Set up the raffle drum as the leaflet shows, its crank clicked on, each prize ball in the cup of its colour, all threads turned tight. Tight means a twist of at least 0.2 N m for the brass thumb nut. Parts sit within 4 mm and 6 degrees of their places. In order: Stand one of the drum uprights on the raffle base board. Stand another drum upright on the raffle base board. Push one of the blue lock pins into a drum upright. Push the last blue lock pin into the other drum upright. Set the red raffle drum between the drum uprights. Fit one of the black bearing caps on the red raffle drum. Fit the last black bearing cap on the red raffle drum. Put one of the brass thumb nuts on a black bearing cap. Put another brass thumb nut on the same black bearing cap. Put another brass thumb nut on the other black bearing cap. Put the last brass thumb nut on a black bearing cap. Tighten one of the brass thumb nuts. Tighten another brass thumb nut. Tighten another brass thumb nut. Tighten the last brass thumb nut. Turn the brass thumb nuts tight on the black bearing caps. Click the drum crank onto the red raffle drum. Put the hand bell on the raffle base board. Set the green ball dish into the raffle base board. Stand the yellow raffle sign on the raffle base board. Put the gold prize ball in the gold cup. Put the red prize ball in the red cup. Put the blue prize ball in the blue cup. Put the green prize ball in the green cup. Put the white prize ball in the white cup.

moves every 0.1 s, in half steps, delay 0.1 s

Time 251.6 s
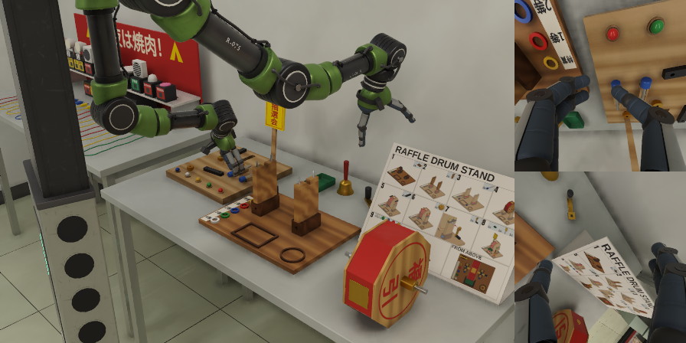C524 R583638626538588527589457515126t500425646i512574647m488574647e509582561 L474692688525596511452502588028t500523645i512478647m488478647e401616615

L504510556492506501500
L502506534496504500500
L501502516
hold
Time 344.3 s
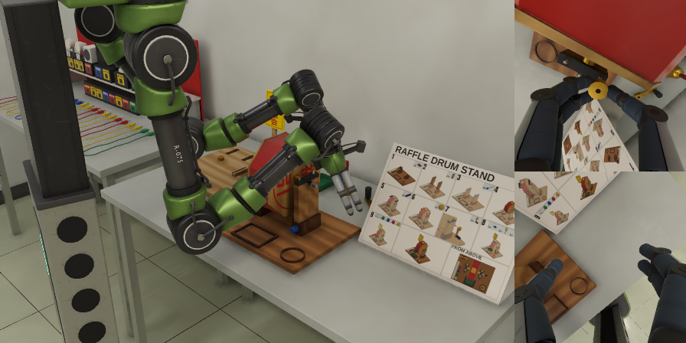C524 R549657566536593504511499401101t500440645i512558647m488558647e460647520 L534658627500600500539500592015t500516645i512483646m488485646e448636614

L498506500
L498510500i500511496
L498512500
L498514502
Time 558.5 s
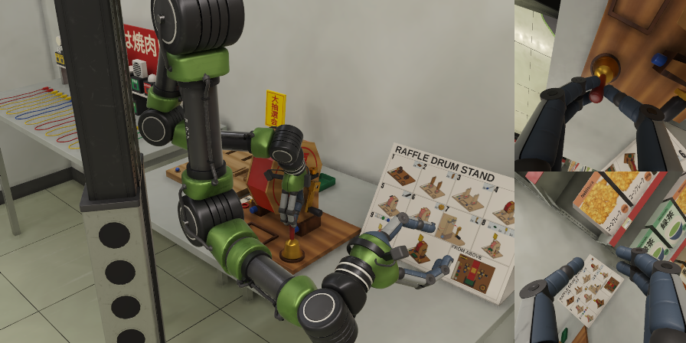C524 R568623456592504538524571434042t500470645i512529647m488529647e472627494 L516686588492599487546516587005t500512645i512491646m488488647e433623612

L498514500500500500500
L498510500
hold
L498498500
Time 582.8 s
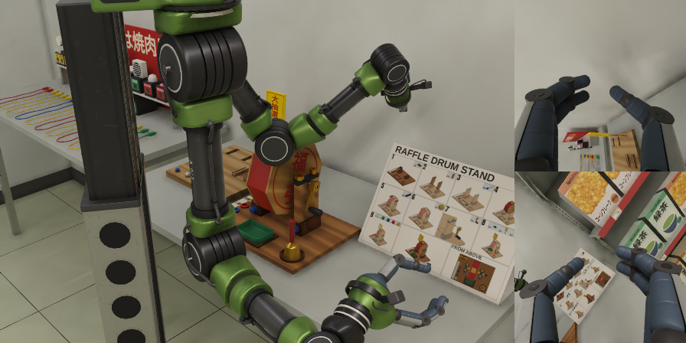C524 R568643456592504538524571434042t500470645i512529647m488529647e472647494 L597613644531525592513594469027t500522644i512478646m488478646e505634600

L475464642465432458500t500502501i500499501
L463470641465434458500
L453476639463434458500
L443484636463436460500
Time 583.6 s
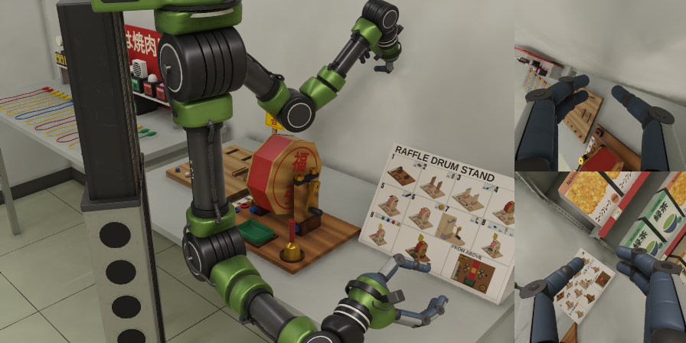C524 R568643456592504538524571434042t500470645i512529647m488529647e472647495 L581607689482560578575560471029t500524645i512477647m488477647e518621625

L403510615466448466500
L397514609466450470500
L394520601466454470500
L390524597466456474500
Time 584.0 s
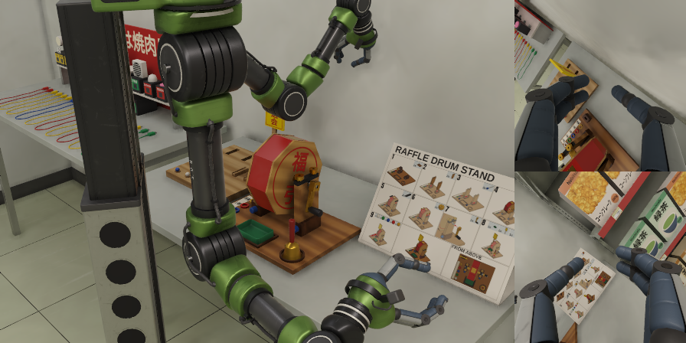C524 R568643457592504539524571434042t500470645i512529647m488529647e472647494 L565609707475578557591539486029t500524645i512477647m488477647e513619640

L386528592468456474500
L384532588468458476500
L381536584468458476500
L381540580466460478500
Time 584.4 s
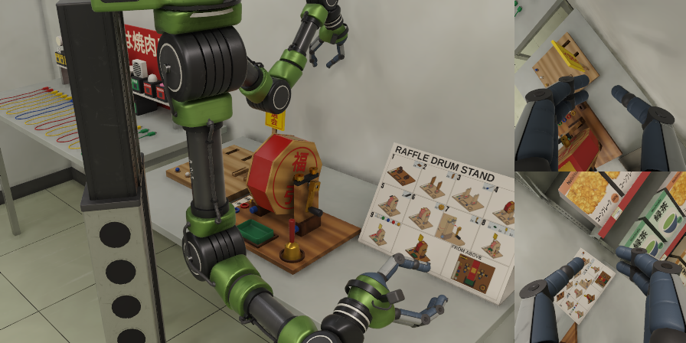C524 R568643457592504538524571434042t500470645i512529647m488529647e472647494 L547615722476590535597524504029t500524645i512477647m488477647e503618652

L381544578466460478500
L381550576466462478500
L383556574464462476500
L384564572464462476500
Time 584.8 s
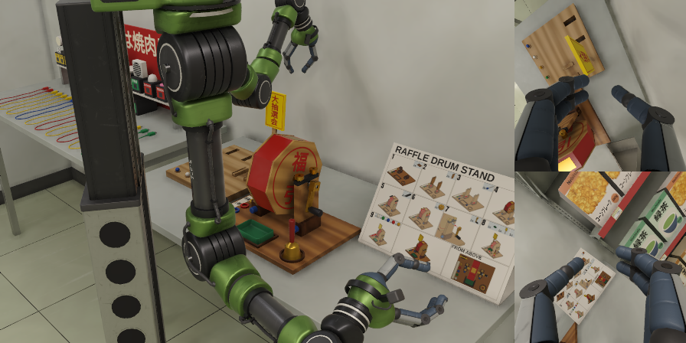C524 R568643457592504538524571434042t500470645i512529647m488529647e472647494 L527623735483598512596515522029t500524645i512477647m488477647e490618662

L386570568462460474500
L394580565458460473500
L400590561456458469500
L415600552452456467500
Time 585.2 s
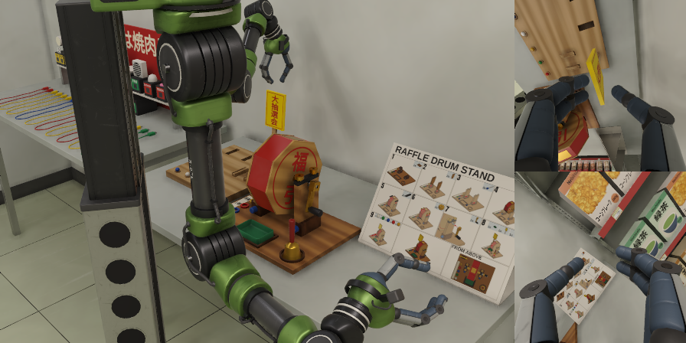C524 R568643457592504538524571434042t500470645i512529647m488529647e472647494 L510635746498599486591508541029t500524645i512477647m488477647e477616669

L431602541452456467500
L451596523454460469500
L471584510460464475500
L486566497469472480500
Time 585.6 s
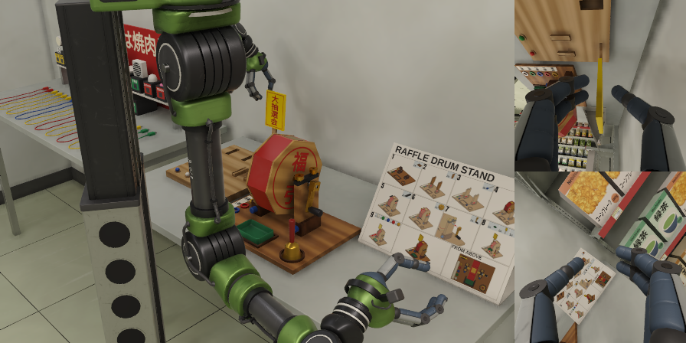C524 R567643457592504538524571434042t500470645i512529647m488529647e472647494 L499652752522590462580506560029t500524645i512477647m488477647e465611676

L493548492477478485500
L497526492485488491500
hold
L498502496
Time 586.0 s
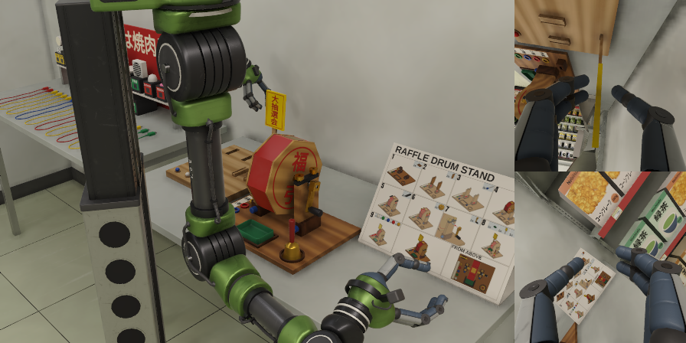C524 R568643457592504538524571434042t500470645i512529647m488529647e472647494 L499660751534582453573509568029t500524645i512477647m488477647e462608679

hold
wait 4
L500496496
L500496494
hold
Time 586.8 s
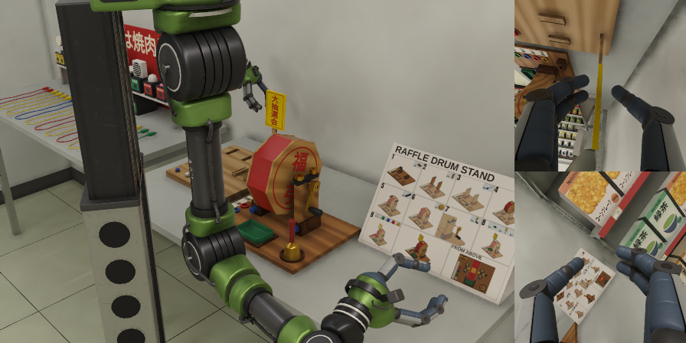C524 R568643457592504538524571434042t500470645i512529647m488529647e472647494 L499660751534581453573509568029t500524645i512477647m488477647e462608679

hold
hold
L503508490t500497500i500504500m500504500
L511520481t500495500i500505500m500505500
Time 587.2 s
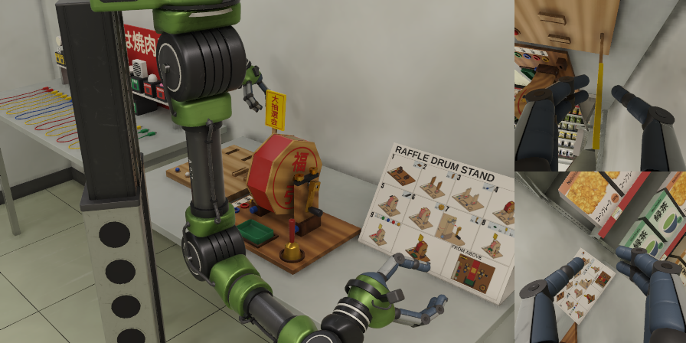C524 R568643457592504538524571434042t500470645i512529647m488529647e472647494 L499660750534581453573509568029t500524645i512477647m488477647e462609678

L518534473502500500500i500505500m500505500
L520542469t500498499i500502499m500502499
L520542469t500493498i500506498m500506498
L516538471t500497499i500503499m500503499
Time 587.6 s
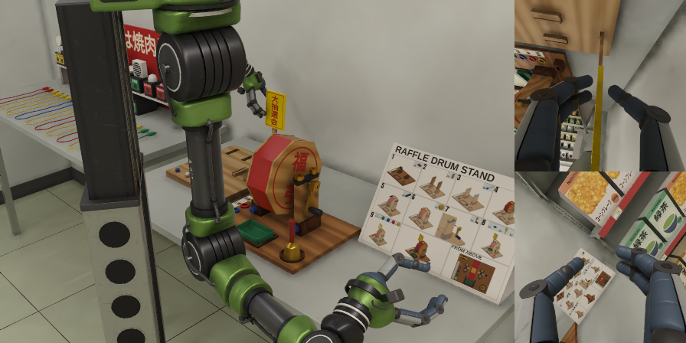C524 R568643457592504538524571434042t500470645i512529647m488529647e472647494 L502666747534582454573508568020t500519645i512482646m488482646e463613675

L513530477t500493498i500506499m500506499
L509524483t500502501i500498501m500498501
hold
L502506494t500504502
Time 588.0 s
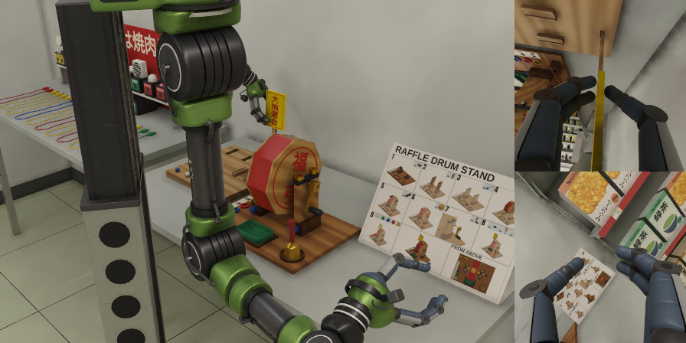C524 R568643457592504538524571434042t500470645i512529647m488529647e472647494 L504671743534582454573508568012t500515644i512486646m488486646e464617671

hold
hold
hold
Lt500496500i500504500m500504500
Lt500495500
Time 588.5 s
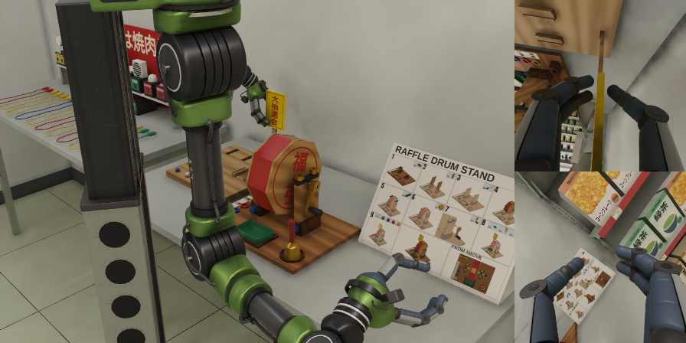C524 R568643457592504538524571434042t500470645i512529647m488529647e472647494 L505672743534582454573508568017t500518646i512483646m488483646e464617671

Lt500495500i500505500m500505500
Lt500495500i500505500m500505500
Lt500495500i500505500m500505500
Lt500495500i500505500m500505500
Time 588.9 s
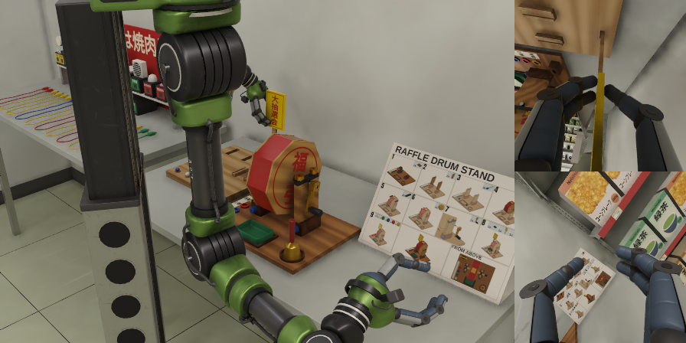C524 R568643457592504538524571434042t500470645i512529647m488529647e472647494 L505672743534582454573508568006t500512646i512488647m488488647e464617671

Lt500496498i500503499m500503499
Lt500488494i500509496m500509496
Lt500481489i500514493m500514493
L498496496t500480489i500516492m500515492
L498484498t500480489i500517492m500516492
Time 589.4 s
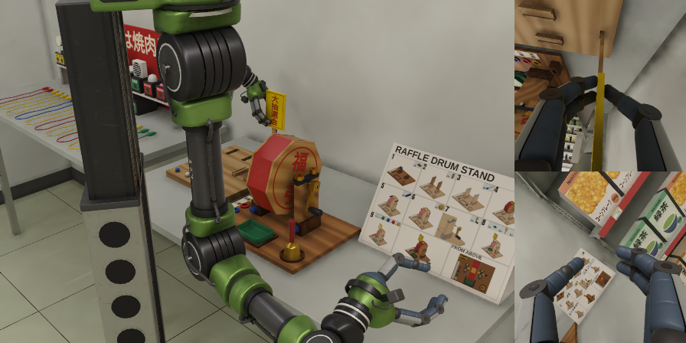C524 R568643457592504538524571434042t500470645i512529647m488529647e472647494 L505672743534582454573508568002t500510645i512490647m488490646e464617671

L500470498
L500458500m500516493
L502450500
L500440500500498500500
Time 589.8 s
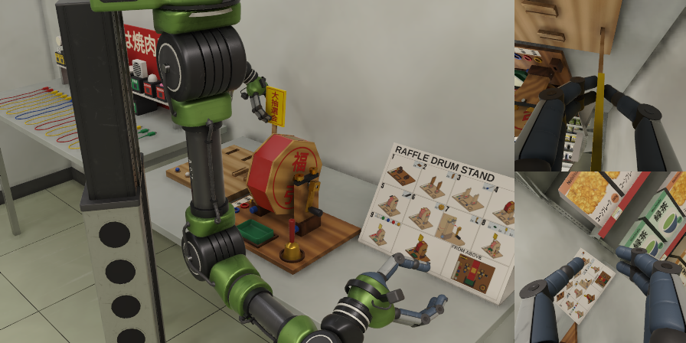C524 R568643457592504538524571434042t500470645i512529647m488529647e472647494 L505668743534582454573508568002t500509645i512490646m488490646e464617671

L500432500
L500434498
L498444498500502500500
L498462496
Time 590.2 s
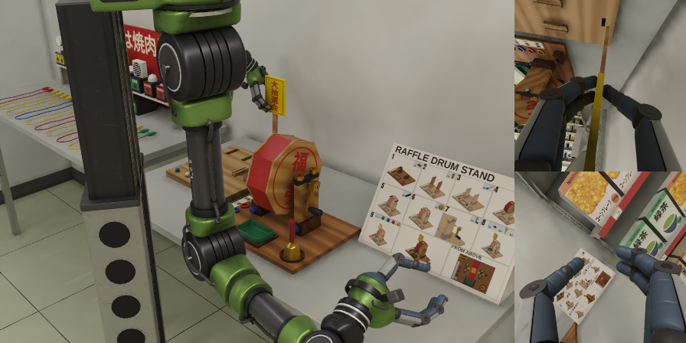C524 R568643457592504538524571434042t500470645i512529647m488529647e472647494 L505657743534582454572508569002t500509644i512490646m488490646e464617671

hold
hold
hold
hold
R498496498 L498494498
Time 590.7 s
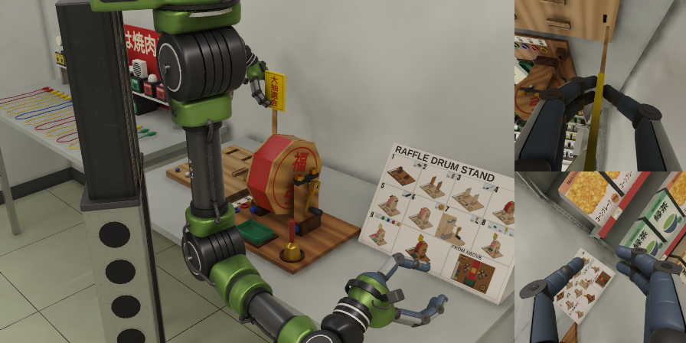C524 R568643457592504538524571434042t500470645i512529647m488529647e472647494 L505654743534582454573509568002t500509644i512490646m488490646e464616672

R498486498e500486500 L498484498e500486500
R498470498e500470500 L498468498e500470500
R498452496e500454500 L498450498t500482491m500517492e500454500
R498438496e500448500 L498436498e500446502
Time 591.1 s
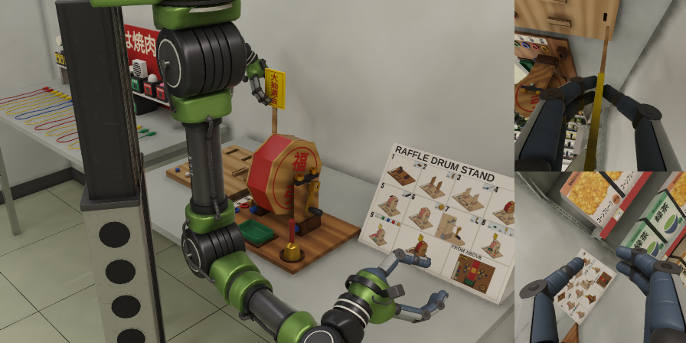C524 R568640457592504538524571434042t500470645i512529647m488529647e472645494 L505651743534582454573509568002t500509644i512490646m488490646e464615672

R498436496e500446500 L498434498e500444502
R498440498e500446500 L498438498e500446500
R498446498e500446500 L498442496e500446500
R498446498e500446500 L498442496e500446500
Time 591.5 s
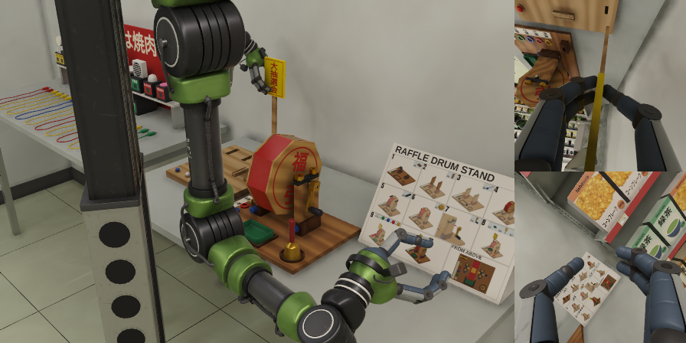C524 R568630457592504538524571434042t500470645i512529647m488529647e472637494 L505641743534582454573509568002t500509645i512490646m488490646e464606672

R498446498e500446500 L498444496e500446500
R498446496e500446500 L498444498e500446500
R498448496e500446500 L498446498e500446500
R498448496e500446500 L498444498e500446500
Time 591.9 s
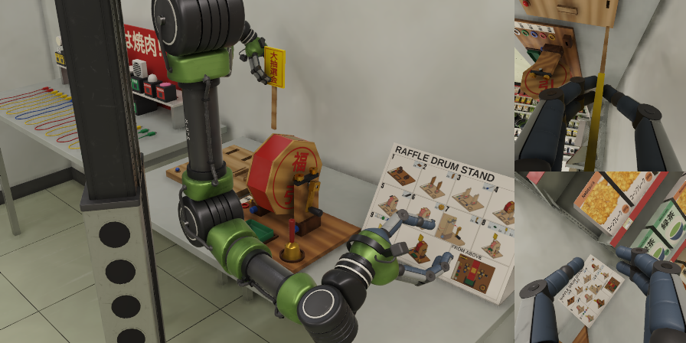C524 R568621457592504538524571434042t500470645i512529647m488529647e472628494 L505632743534582454573509568002t500509645i512490646m488490646e464597672

R498450498e500446500 L498448498e500446500
R498460498e500446500 L500456496e500448498
R498474498e500462500 L500472496e500464498
hold
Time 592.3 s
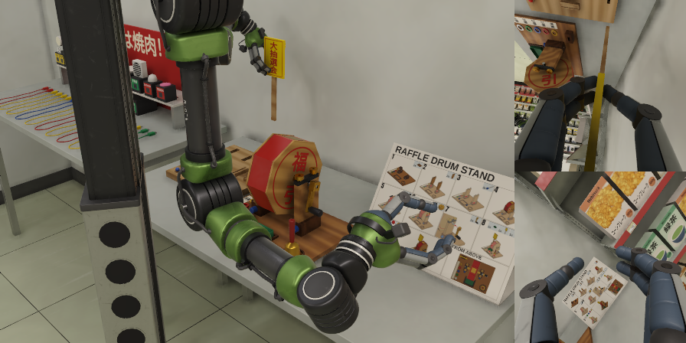C524 R568613457592504538524571434042t500470645i512529647m488529647e472619494 L505624743534582454573509568002t500509645i512490646m488490646e464588672

hold
L498496498
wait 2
L493510478498500498500
L489524457498502496500
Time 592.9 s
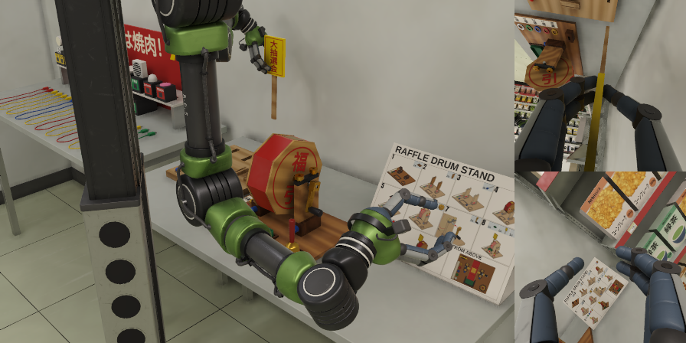C524 R568612457592504538524571434042t500470645i512529647m488529647e472616494 L505624743534582454573509568002t500509645i512490646m488490646e464586672

R498500496 L483542431496502494500
L478550413495502492500
L475558397493502492500
L473560390493502490500
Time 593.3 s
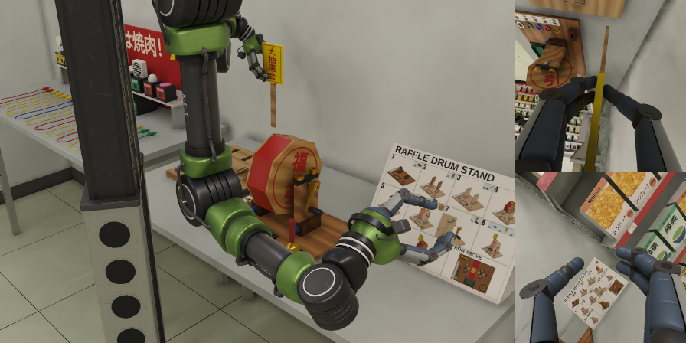C524 R568612457592504538524571434042t500470645i512529647m488529647e472616494 L503629735535580452573508567002t500509645i512490646m488490646e463593664

L473560388493502490500
L470558386493502490500
L472558386495500490500
L474560385497498488500
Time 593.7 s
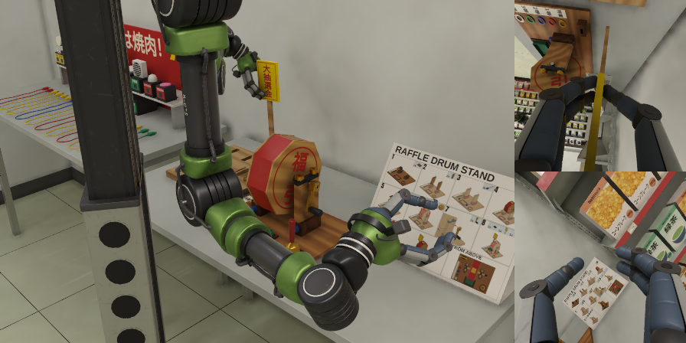C524 R568612457592504538524571434042t500470645i512529647m488529647e472616494 L499640717539577449574506566002t500509645i512490646m488490646e460605647

L479558393499498488500
L481556401499498490500
L485550417501496492500
L490548433
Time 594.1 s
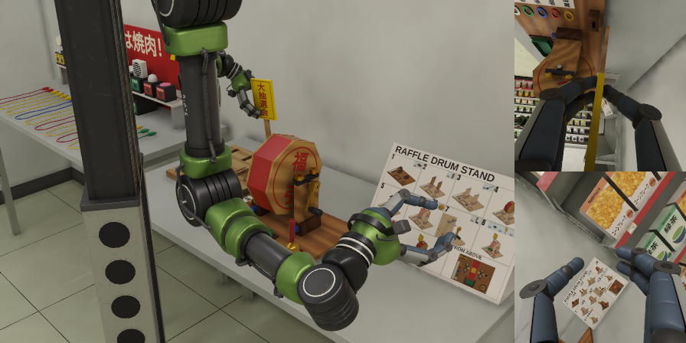C524 R568612457592504538524571434042t500470645i512529647m488529647e472616494 L496650699544574449574502567002t500509645i512490646m488490646e457612629

L493542456500498496500
L496536474
L497524488
L498512496i500518491m500518491
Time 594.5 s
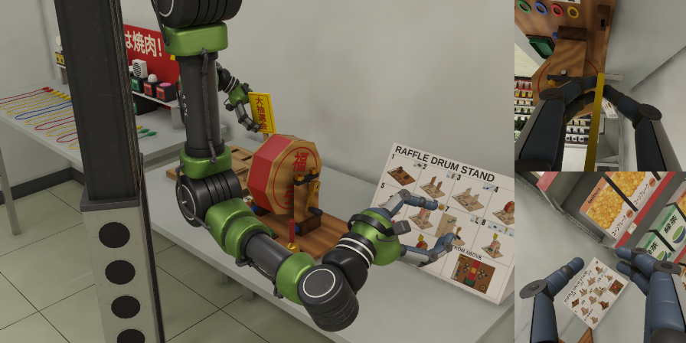C524 R568613456592504538524571434042t500470645i512529647m488529647e472616494 L495657690547573450573500568002t500509645i512490646m488490646e457615620

hold
hold
hold
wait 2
L498500500
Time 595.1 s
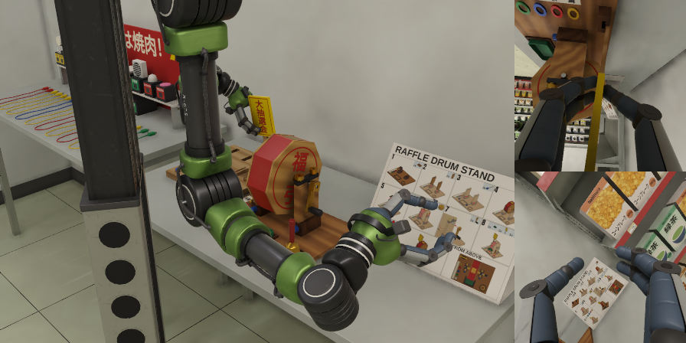C524 R568613456592504538524571434042t500470645i512529647m488529647e472616494 L495659689547573450573500568002t500509645i512490646m488490646e457615619

L498500502t500483492
hold
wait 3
L500502498
L500504498496502502500
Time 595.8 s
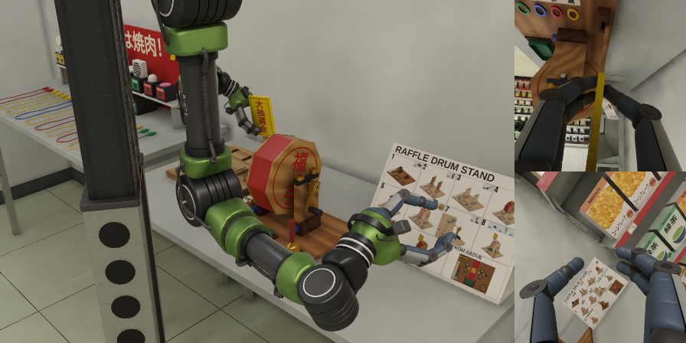C524 R568612457592504538524571434042t500470645i512529647m488529647e472616494 L495659690547573450573500568002t500509645i512490646m488490646e457615620

L500508498494506504500
L500510500492508505500
L500512500
L500512498
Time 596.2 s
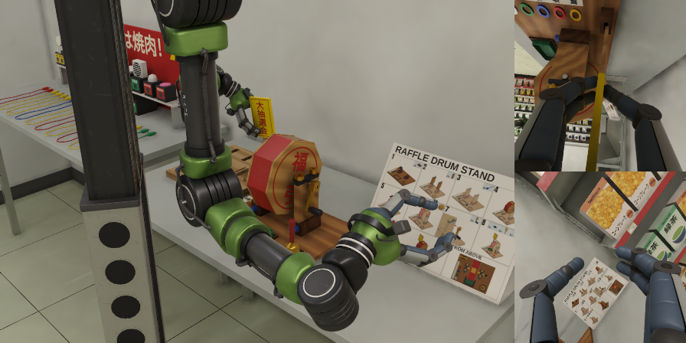C524 R568612456592504538524571434042t500470645i512529647m488529647e472616494 L495661690544572446575504566002t500509645i512490646m488490646e457614622

L496508500
hold
L496498502502500502500
L498496500
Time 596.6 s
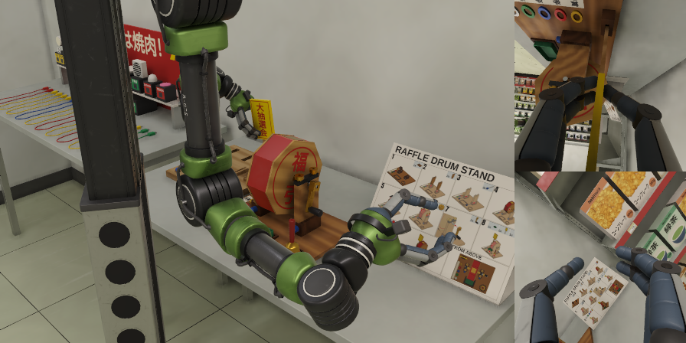C524 R568612457592504538524571434042t500470645i512529647m488529647e472616494 L495662690543572445575504566002t500509645i512490646m488490646e457614623

L502496496504500504500
L505496492506500506500
L507496488508500505500
L509496487508500505500
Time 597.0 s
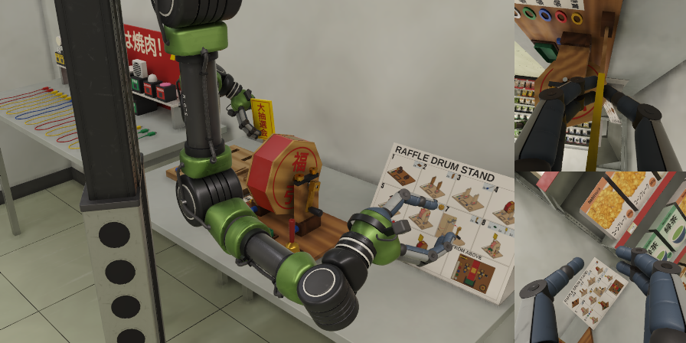C524 R568612457592504538524571434042t500470645i512529647m488529647e472616494 L496662689541574447575505566002t500509645i512490646m488490646e457614622

L509498485506500506500
L509498487506500506500
L509498487507500508500
L509500487506500506500
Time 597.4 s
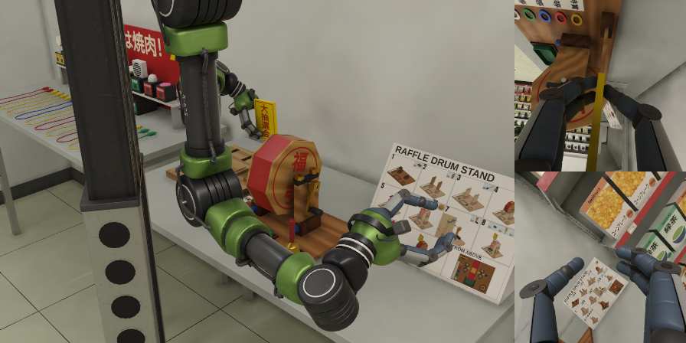C524 R568613456592504538524571434042t500470645i512529647m488529647e472616494 L497662687539578450575505566002t500509645i512490646m488490646e458615618

L507502489506500506500
L505506490
L504510494
L502512496
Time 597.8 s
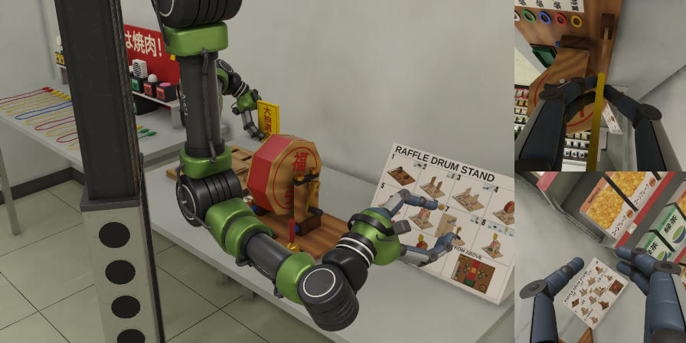C524 R568613456592504538524571434042t500470645i512529647m488529647e472616494 L499662686536580453575505566002t500509645i512490646m488490646e458615615

L500514498
L498514498
L498514498
L498512500
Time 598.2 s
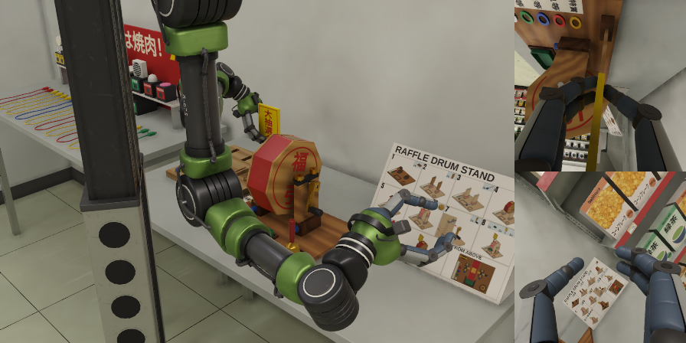C524 R568612457592504538524571434042t500470645i512529647m488529647e472616494 L499665686536580453575505566002t500509645i512490646m488490646e458616614

L498512500
L498512500
L498512500
L498510500
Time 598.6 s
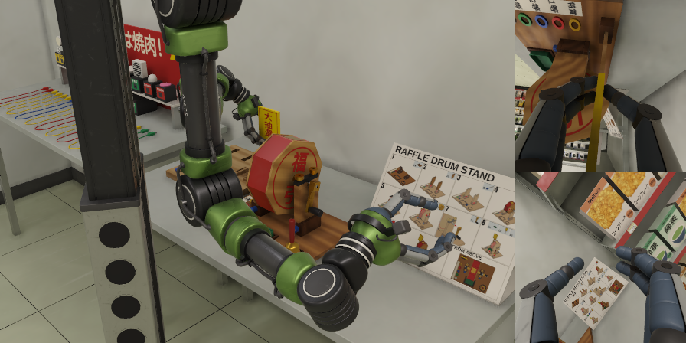C524 R568613456592504538524571434042t500470645i512529647m488529647e472616494 L499667686536580453575505566002t500509645i512490646m488490646e458616615

L498506500
hold
L498500498
hold
